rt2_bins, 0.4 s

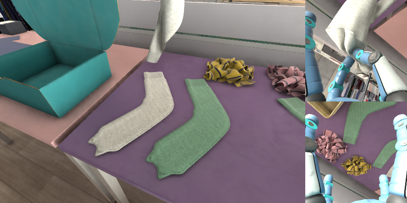R 477 -345 1174, 0 0 -100, 0 100 0, 126, tips 0 -73 123, 72 0 123, 0 72 123, -72 0 123. L 640 198 1136, 52 -8 -85, -84 14 -53, 1, tips 0 3 123, 75 0 122, 0 -12 123, -75 0 122. Base. Head 22 42. Camera 154 31 1090, 69 28 -67, 37 -93 0

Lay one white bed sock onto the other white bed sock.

0 128 128 128 128 128 128 0 128 128 128 128 128 128 128 128 128 128 128 128 126 126 119 128 128 128 255 128 128 128 128 128 128 128 128 128 128 128 128 128 128 128 128 128
